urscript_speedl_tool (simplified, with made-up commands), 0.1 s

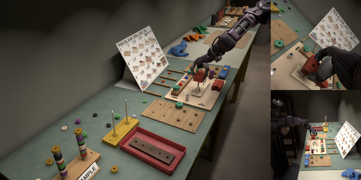R 296 471 926, 2 100 4, -84 0 55, 41, tips 13 12 104, 20 65 105, 6 65 105, -8 36 47, -19 35 42. Base. Camera 588, -2 51 86, 100 5 0

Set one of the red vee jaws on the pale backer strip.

speedl(in_tool([0.000, 0.000, 0.012, 0.01, -0.07, -0.13]), a=5)
rq_move(174)
set_thumb([0.000, 0.000, 0.000])
set_index([0.000, 0.000, 0.000])
set_middle([0.000, 0.000, 0.000])
set_ring([0.000, 0.000, 0.000])
set_little([0.000, 0.000, 0.000])
set_base([0.000, 0.000, 0.00])
